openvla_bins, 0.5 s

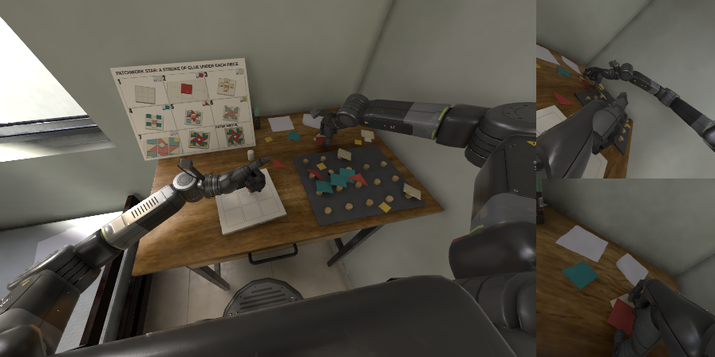R 223 -159 736, -6 61 79, 4 -79 62, 34, tips 16 13 110, 15 81 111, 6 44 74, -10 40 66, -22 39 59. L 4 27 462, 83 45 -34, -56 71 -43, 0, tips 54 -100 78, 23 -47 56, 6 -38 56, -12 -36 53, -29 -43 65. Base. Head -10 52. Camera 1473, 0 -61 -79

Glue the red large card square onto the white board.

127 132 133 128 128 128 80 129 132 125 129 125 124 128 128 128 128 128 128 128 128 128 127 133 133 129 127 129 0 128 128 128 128 128 128 128 128 128 128 128 128 128 128 128 128 128 128 128 128
